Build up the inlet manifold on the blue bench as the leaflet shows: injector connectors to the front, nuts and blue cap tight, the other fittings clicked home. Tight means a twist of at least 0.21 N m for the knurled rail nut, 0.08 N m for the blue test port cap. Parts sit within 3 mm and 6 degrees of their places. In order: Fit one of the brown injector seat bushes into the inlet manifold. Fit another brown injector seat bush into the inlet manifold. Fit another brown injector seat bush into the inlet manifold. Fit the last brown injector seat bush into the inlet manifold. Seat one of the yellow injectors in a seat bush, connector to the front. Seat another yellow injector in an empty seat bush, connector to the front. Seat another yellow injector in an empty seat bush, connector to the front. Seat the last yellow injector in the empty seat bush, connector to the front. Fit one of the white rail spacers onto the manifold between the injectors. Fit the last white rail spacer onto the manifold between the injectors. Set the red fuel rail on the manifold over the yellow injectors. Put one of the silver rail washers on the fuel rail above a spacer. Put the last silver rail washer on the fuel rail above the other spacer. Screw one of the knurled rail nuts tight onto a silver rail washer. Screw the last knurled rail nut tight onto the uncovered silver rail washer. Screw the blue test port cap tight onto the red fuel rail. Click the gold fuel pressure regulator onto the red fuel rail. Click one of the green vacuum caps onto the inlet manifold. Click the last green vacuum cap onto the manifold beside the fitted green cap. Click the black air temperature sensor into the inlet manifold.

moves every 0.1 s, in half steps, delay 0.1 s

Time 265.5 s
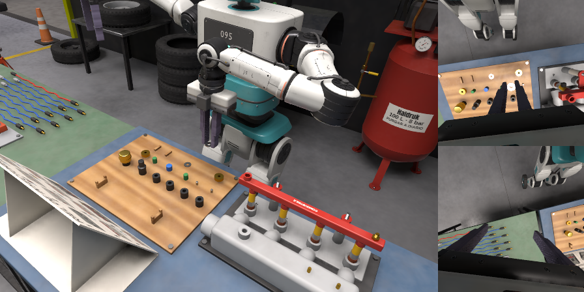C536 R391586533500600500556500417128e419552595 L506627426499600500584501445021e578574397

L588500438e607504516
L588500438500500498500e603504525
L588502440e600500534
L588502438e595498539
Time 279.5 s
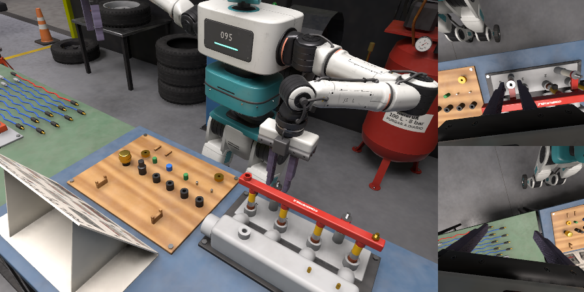C536 R391586533500600500556500417128e419552594 L547633395500600500584500445035e619575413

L466460527500476500509e472488479
L451486540500468500500e458494471
L438512549502466500500e446502466
L431526552502466500500e438506463
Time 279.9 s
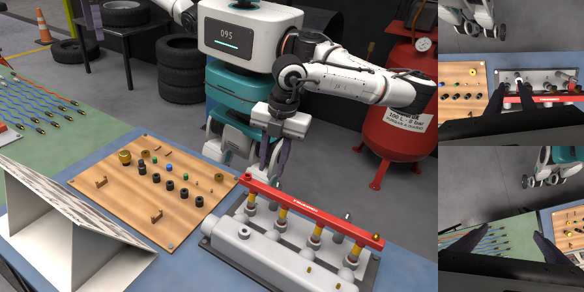C536 R391586533500600500556500417128e419552595 L539628402500600500593500462035e611574407

L431526554500464500500e432506464
L431524554500464500500
L433526554500466502500
L433532554500466502500
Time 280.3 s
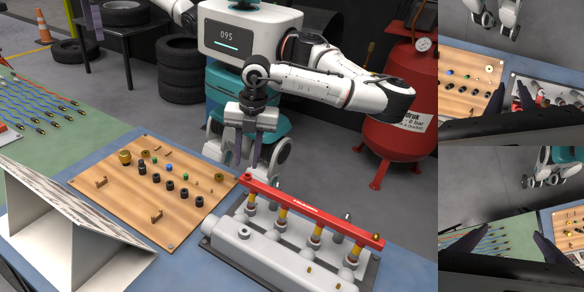C536 R391586533500600500556500417128e419552594 L523633414501600500599499488044e594576400

L437536551500466502500
L449548540500474502500
L463560528500484502500
L479558516
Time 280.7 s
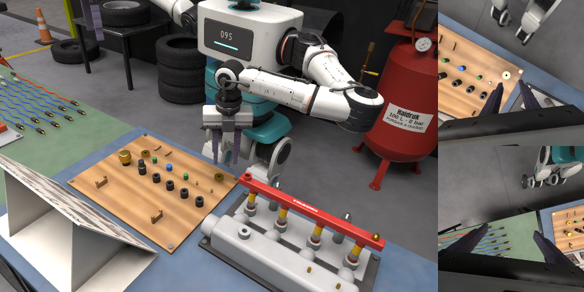C536 R390586533500600500556500417128e419552594 L510645424501600500599499511044e580581397

L491544508e492516502
L498524502e504502499
Le504498499
hold
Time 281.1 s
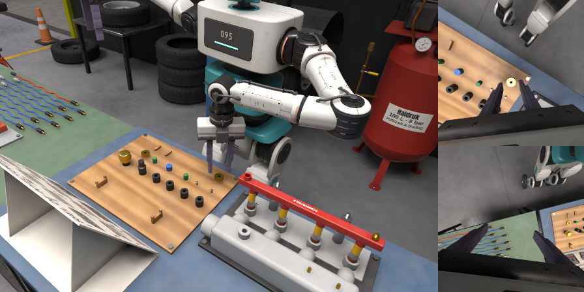C536 R391586533500600500556500417128e419553594 L509651425500600500599500511044e579583397

hold
L502520500
L502538500
L500538498
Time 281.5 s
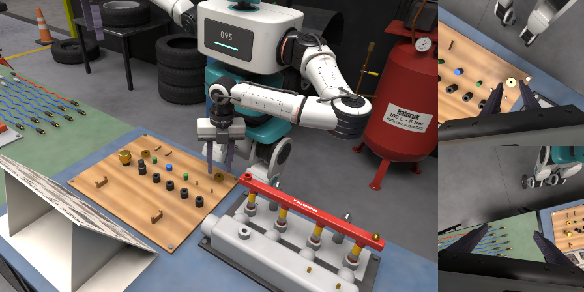C536 R391586533500600500556500417128e419552594 L509654425500600500599500511044e579585398

L500530500
L500518500
hold
hold
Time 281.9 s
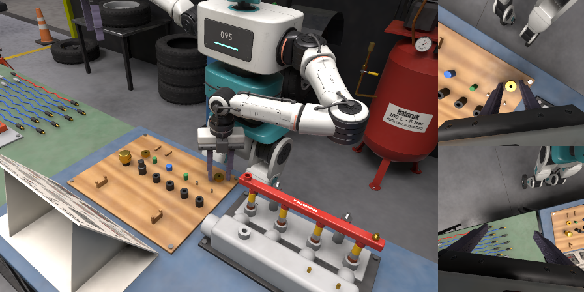C536 R391586533500600500556500417128e419552594 L509659425500600500599500511044e579587398

L500500500500500500460
L500500500500500500460
L500500500500500500460
hold
L500498500500500500470
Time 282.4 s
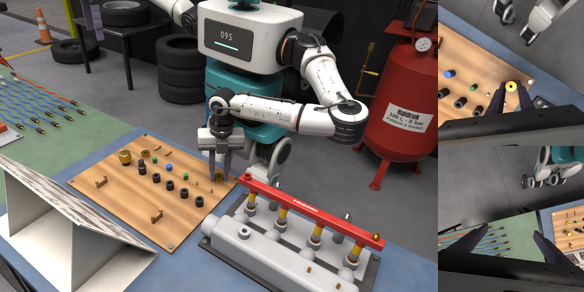C536 R391586533500600500556500417128e419552594 L509659425500600500599500511027e579587398

hold
hold
L500500500
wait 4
L500476500500492500500
L500448500500486500500
L506424497500478500500
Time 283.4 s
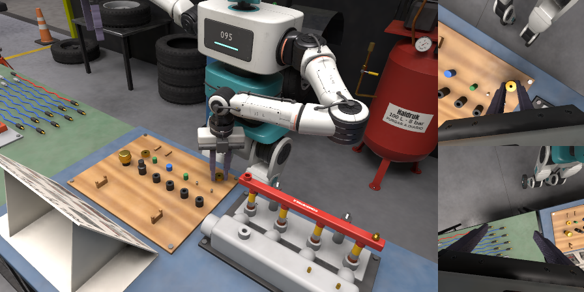C536 R391586533500600500556500417128e419552594 L509656425500600500599500515027e579584398

L514410489500470500500
L532410475502468500500
L552422463502468498500e558458507
L570444452500466498500
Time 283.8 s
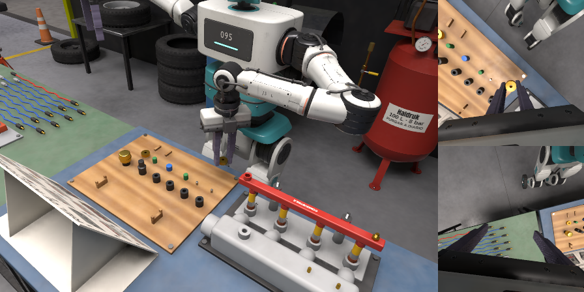C536 R390586533500600500556500417128e419552594 L516635420500600500592500539027e588576398

L581464444500466498500
L584474439500466500500
L584478439500466500500
L586480439500468498500
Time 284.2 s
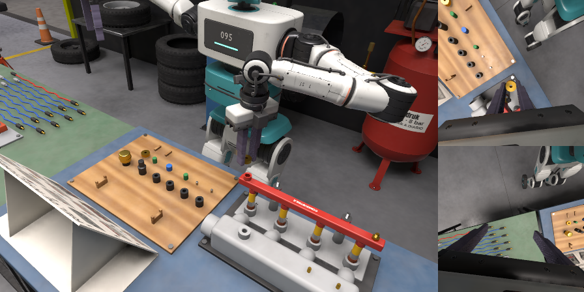C536 R391586533500600500556500417128e419553594 L532629409499600500581501559027e609574406

L586480439500468498500
L586480437500466498500
L586480437500466498500
L586480439500468498500
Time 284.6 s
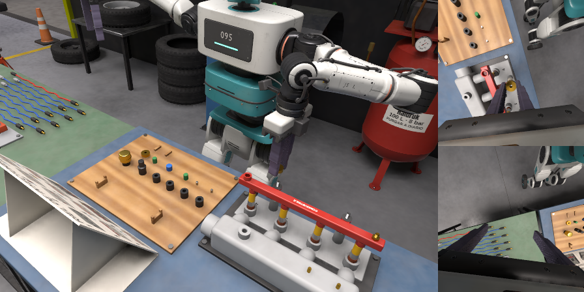C536 R391586533500600500556499417128e419553594 L551624395499600501563500578027e623574416

L584480439498466498500
L586480439498466498500
L584480439500468498500
L582482441500468498500
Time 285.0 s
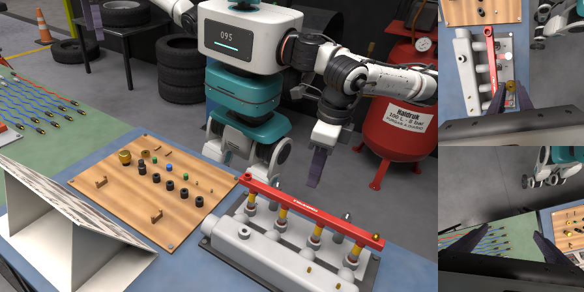C536 R391586533500600500556500417128e419553594 L572619380499600501539499592027e630573423

L577486444498470498500
L558498460498478498500
L534512475500488498500
L514512489
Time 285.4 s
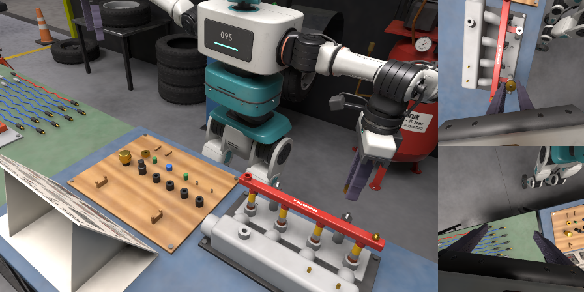C536 R391586533500600500556500417128e419553594 L585619371500600501522499597027e632573425

hold
L498500500498500500500
hold
hold
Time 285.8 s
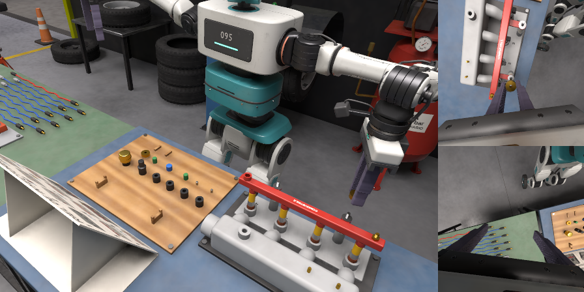C536 R391586533500600500556500417128e419552594 L585619371500600500522500598027e632573426

L500514500
L500530500
L500538500
L500540500
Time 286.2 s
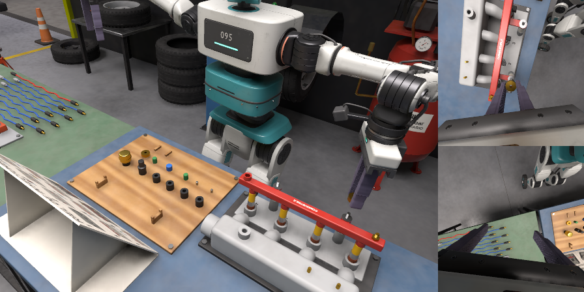C536 R391586533500600500556500417128e419552594 L585625371500600500522500598027e633573427

L500534500
L500526500
L500520498
L500518500
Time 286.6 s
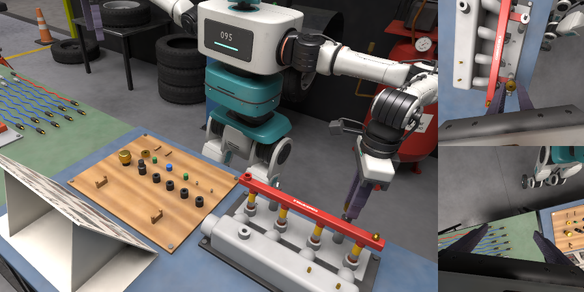C536 R391586533500600500556500417128e419552594 L585631371500600500522500598027e634573427

L500516500
L500514500
L500508500
L500504498
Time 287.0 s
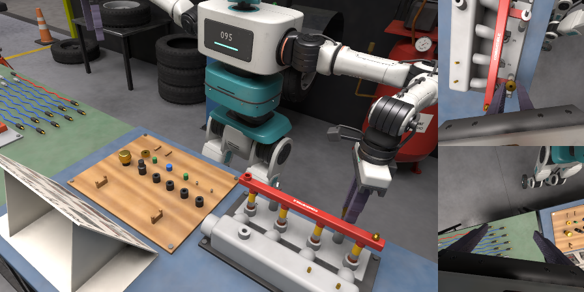C536 R391586533500600500556500417128e419552594 L585634371500600500522500598027e634573428

hold
hold
L500504498500546500500
L500504498500592500500
L500504498500608500500
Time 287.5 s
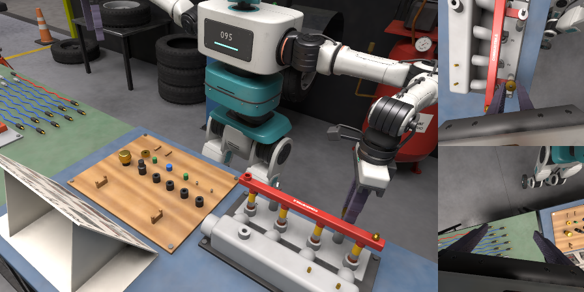C536 R391586533500600500556500417128e419552594 L585634371500600500553500585027e634573428

L500504498500610500500
L500504498500612500500
Re498500500 L500504498500612500500e500506500
L500504498500610500500
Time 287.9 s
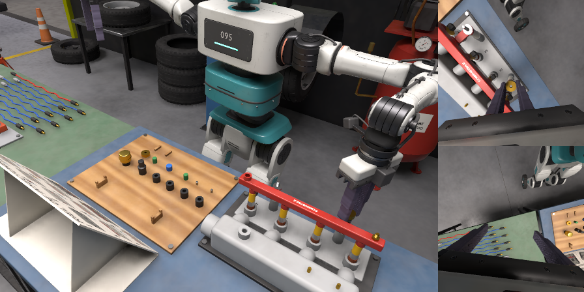C536 R391586533500600500556500417128e419552594 L585634371500600500596500528027e634573428

L500504498500610500500
L500504498500612500500
L500504498500612500500
L500504498500610500500
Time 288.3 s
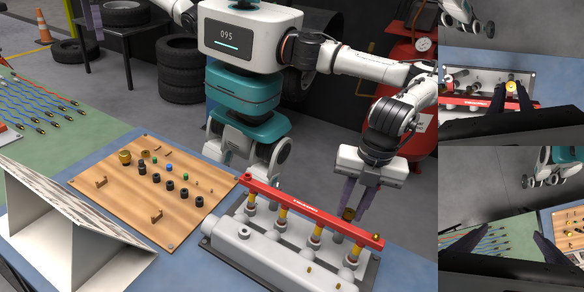C536 R391586533500600500556500417128e419553594 L585634371500600500579500439027e634573428

L500502498500610500500
L500502498500610500500
L500502498500610500500
L500502498500612500500e502504500
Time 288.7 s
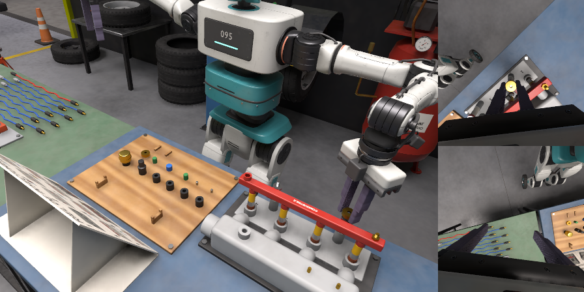C536 R391586533500600500556500417128e419553594 L585634371500600500519500402027e634573428

L500502498500612500500
L500502498500610500500
L500502498500610500500
L500502498500610500500
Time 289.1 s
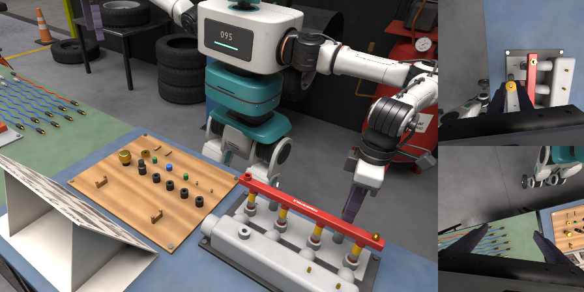C536 R391586533500600500556500417128e419553594 L585634371500600500432500427027e634573428

L500502498500610500500
L500502498500610500500
Re500498500 L500502498500610500500e500506500
L500502498500610500500
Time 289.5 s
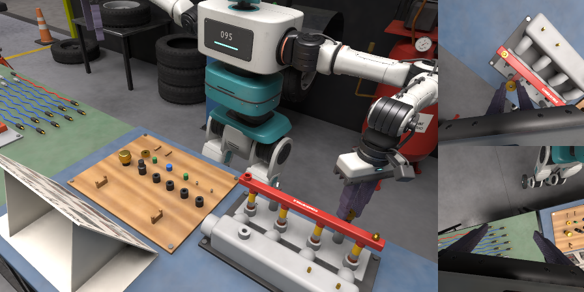C536 R391586533500600500556500417128e419553594 L585634371500600500400500491027e634573428

L500502498500604500500
L500502498500564500500
L500502498500522500500
hold
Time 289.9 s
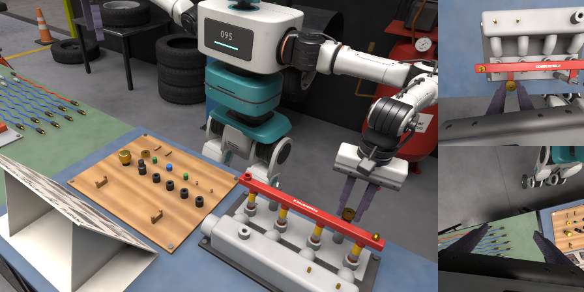C536 R391586533500600500556500417128e419552594 L585634371500600500413500549027e634573428

hold
L500502498500500500511
hold
hold
hold
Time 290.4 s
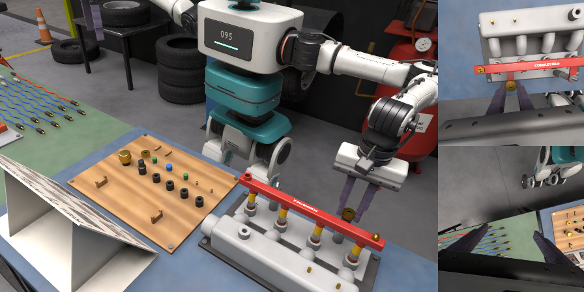C536 R391586533500600500556500417128e419552594 L585634371500600500413500549038e634573428

L500500500500492500500
L500500500500452500500
L500500500500412500500
L500500500500394500500
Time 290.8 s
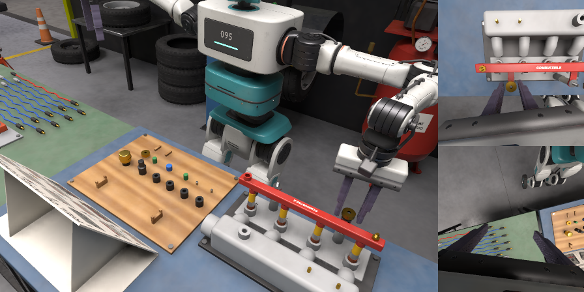C536 R391586533500600500556500417128e419552594 L585634371500600500401500517038e634573427

L500500500500390500500
L500500500500390500500
L500500500500390500500
L500500500500390500500e502504500
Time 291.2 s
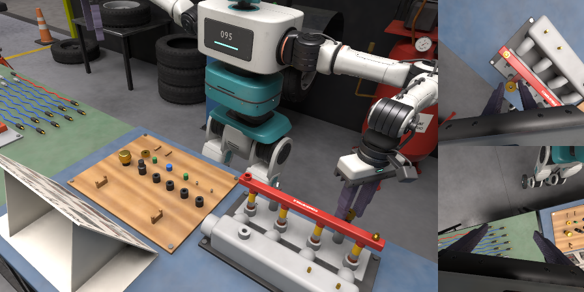C536 R391586533500600500556500417128e419552594 L585634371500600500415500447038e634573428

L500500500500390500500
L500500500500392500500
L500500500500392500500
L500500500500390500500
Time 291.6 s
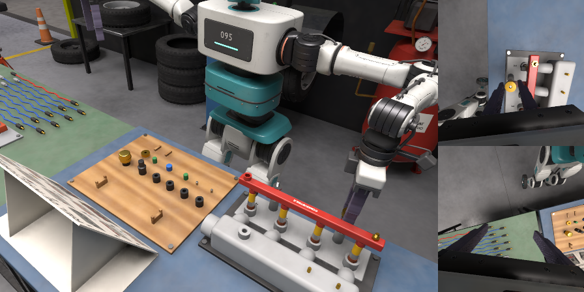C536 R391586533500600500556500417128e419553594 L585634371500600500493500400038e634573428

L500500500500390500500
L500500500500390500500
Re500500502 L500500500500390500500e500506498
L500500500502390500500
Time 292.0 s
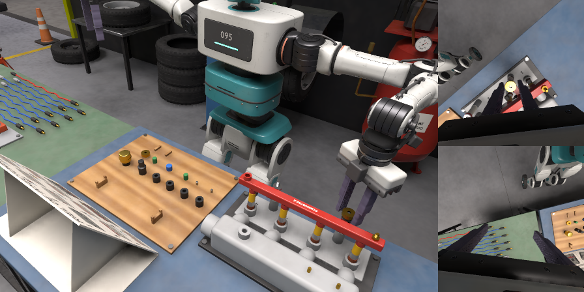C536 R391586533500600500556500417128e419553594 L585635371500600500570500428038e634573428

L500500500500392500500
L500502502500392500500
L500500500500390500500
L500498500500390500500
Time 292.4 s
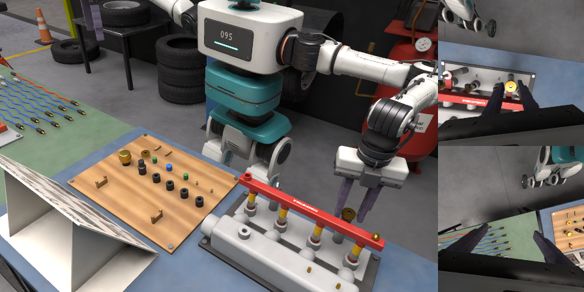C536 R391586533500600500556500417128e419552594 L585634371500600500600500503038e634573428

L500500500500390500500
L500500500500390500500
L500500500500390502500
L500500500500390502500e502506500
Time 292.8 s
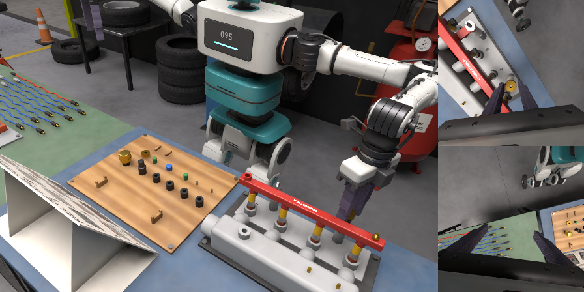C536 R391586533500600500556500417128e419552594 L585634371500600500565500576038e634573428

L500500500500390500500
L500500500500392500500
L500500500500400500500
L500500500500436500500
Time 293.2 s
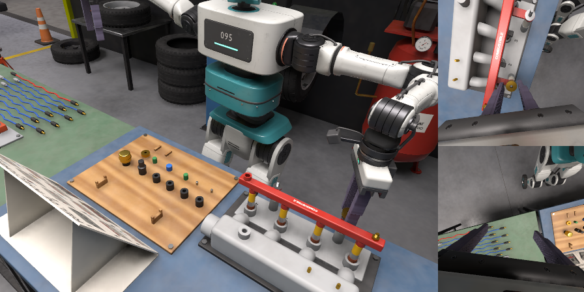C536 R391586533500600500556500417128e419553594 L585634371500600500498500600038e634573428

hold
hold
L500500500500500500462
hold
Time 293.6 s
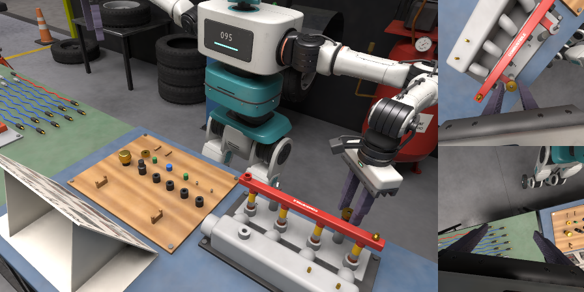C536 R391586533500600500556500417128e419553594 L585634371500600500479500598038e634573428

hold
hold
hold
L500500498
L500500498498508500500
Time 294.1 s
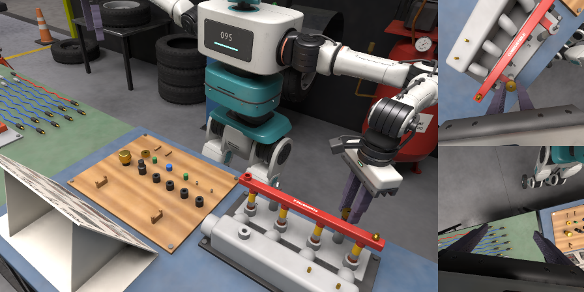C536 R391586533500600500556500417128e419553594 L585634371500600501480499598027e634573428

L500500498498546500500
L500500498500588500500
L500500498500606500500
L500500498498610500500
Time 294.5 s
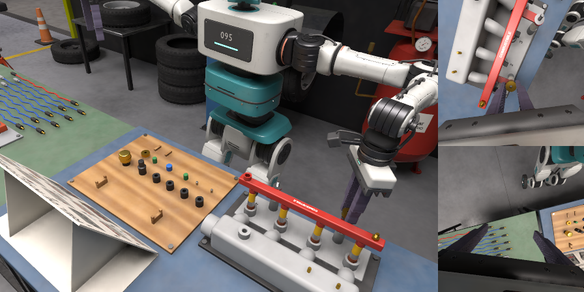C536 R391586533500600500556500417128e419553594 L585634371500600501534500594027e634573427

L500500498500610500500
L500500498500610500500
Re498500500 L500500498498610500500e500506500
L500500498500610500500
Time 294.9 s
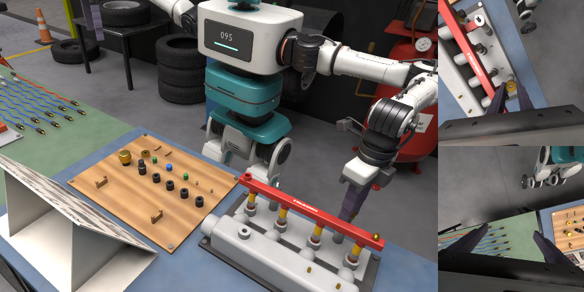C536 R390586533500600500556500417128e419553594 L585634371500600500593500538027e634573428

L500500498500610500500
L500500498500610500500
L500500498500610500500
L500500498500610502500
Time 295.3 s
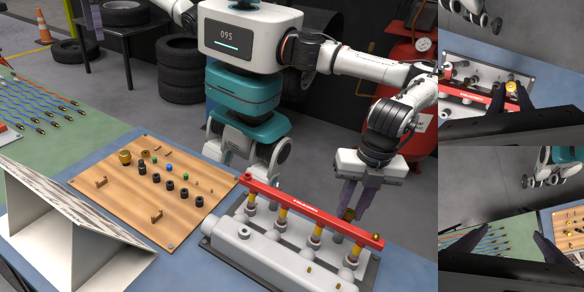C536 R391586533500600500556500417128e418553594 L585635371500600500594500466027e634573427

L500500498500610502500
L500498498500608500500
L500498498500608500500
L500498498500610502500e502504500
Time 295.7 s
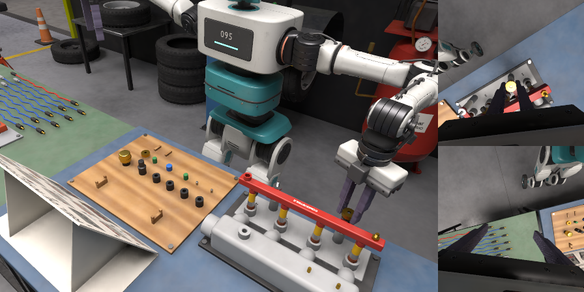C536 R391586533500600500556500417128e418553594 L585635371500600500529500404027e634573427

L500498498500610502500
L500498498500610500500
L500498498500610500500
L500498498500610500500
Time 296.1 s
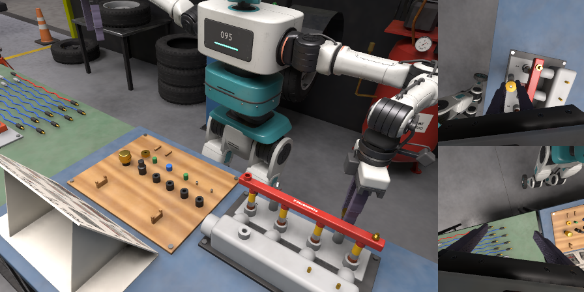C536 R391586533500600500556500417128e418553594 L585635371500600500457500410027e634573428

L500498498500610500500
L500498498500610500500
L500498498500610500500
Re500500502 L500498498500610500500e500506500
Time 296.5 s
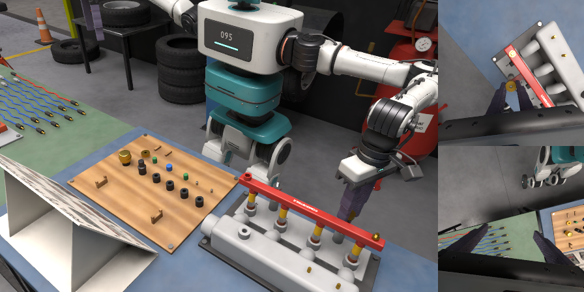C536 R391586533500600500556500417128e418553594 L585635371500600500404500471027e634573428

L500498498500610500500
L500498498500602500500
L500498498500562500500
L500498498500522500500
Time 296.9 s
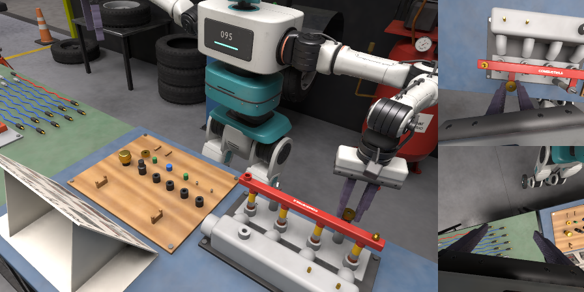C536 R391586533500600500556500417128e418553594 L585635371500600500412500547027e634573428

hold
hold
L500498498500500500511
hold
hold
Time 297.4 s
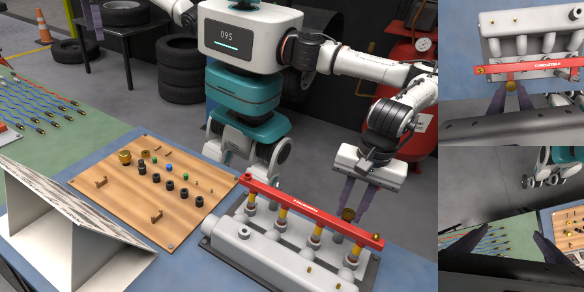C536 R391586533500600500556500417128e418553594 L585635371500600500413500550027e634573428

hold
L500500500500490500500
L500500500500452500500
L500500500500412500500
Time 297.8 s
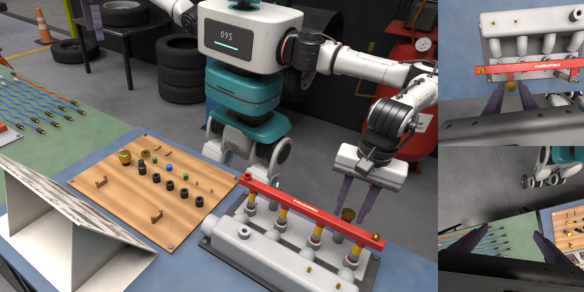C536 R391586533500600500556500417128e418553594 L585634371500600500406500535038e634573427

L500500502500394500500
L500500502500392500500
L500500500500390500500
L500500500500390500500
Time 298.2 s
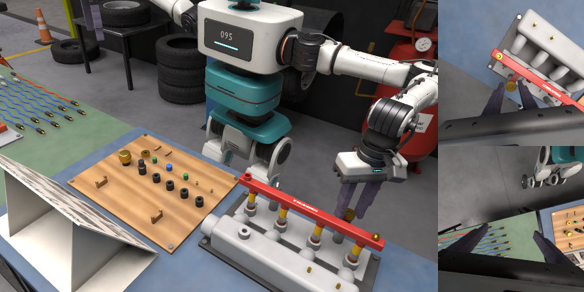C536 R391586533500600500556500417128e418553594 L585634371500600500410500456038e634573428

L500500500500390500500e502506498
L500500500500390500500
L500500500500390500500
L500500500500392500500
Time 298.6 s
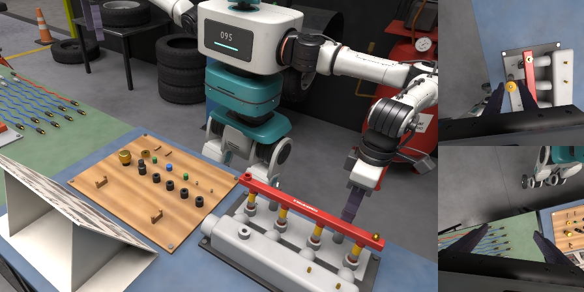C536 R391586533500600500556500417128e419553594 L585634371500600500473500404038e634573428

L500500500500392500500
L500500500500390500500
L500500500500390500500
L500500500500390500500
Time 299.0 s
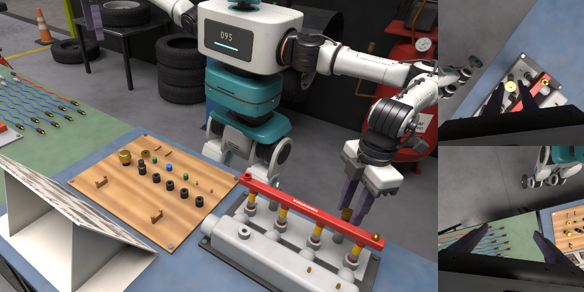C536 R391586533500600500556500417128e419553594 L585634371500600500553500415038e634573428

L500500500500390500500
Re498500500 L500500500500390500500e500506500
L500500500500390500500
L498500500500392500500
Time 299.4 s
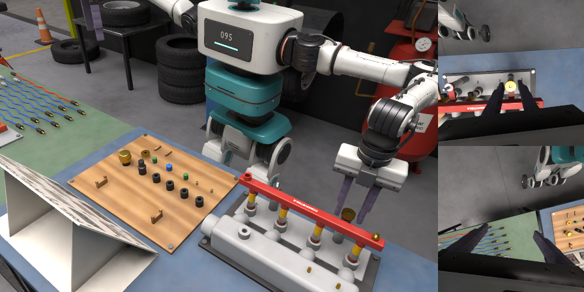C536 R391586533500600500556500417128e418553594 L585634371500600500598500483038e634573428

L500502502500392500500
L500500500500390500500
L500500500500390502500
L500500500500390502500
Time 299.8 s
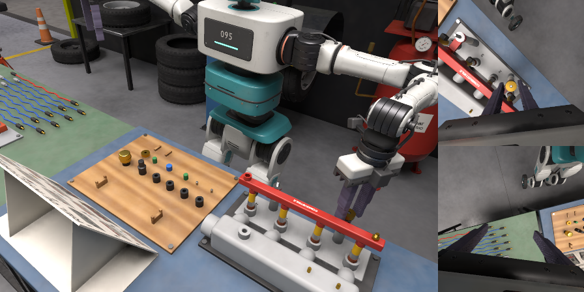C536 R391586533500600500556500417128e418553594 L585634371500600500579500561038e634573428

L500500500500390500500
L500500500500390500500
L500500500500392500500e502504500
L500500500500398500500
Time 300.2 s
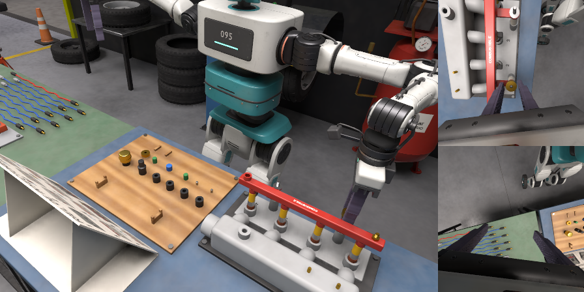C536 R391586533500600500556500417128e418553594 L585635371500600500518500598038e634573428

L500498500500436500500
hold
L500500500500498500500
L500502500500500500462
